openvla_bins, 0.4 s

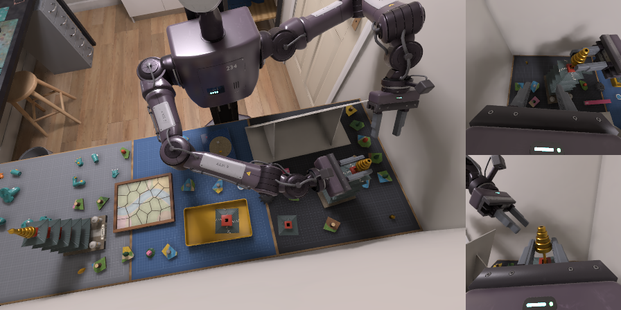R 373 30 639, 96 -29 5, 28 88 -38, 33. L 450 -67 653, 11 89 44, -99 10 4, 52. Base. Camera 897, -8 -38 -92

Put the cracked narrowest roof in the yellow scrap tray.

115 120 98 129 132 134 1 126 129 127 128 127 126 101 128 128 128
